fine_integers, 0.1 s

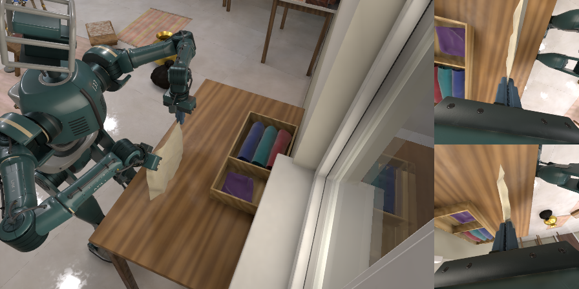R 392 -41 257, 0 54 -84, -100 0 0, 2. L 395 162 277, 0 0 -100, -100 1 0, 2. Base. Camera 793 -562 1102, -21 62 -76, 92 38 6
39206,-4058,25729,-18968,18989,5534,207,39539,16206,27749,-22082,22287,-3,192,0,0,0

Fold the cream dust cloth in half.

39196,-4056,25656,-18967,19002,5526,307,39477,16242,27832,-22092,22289,-24,293,25,-4,-1
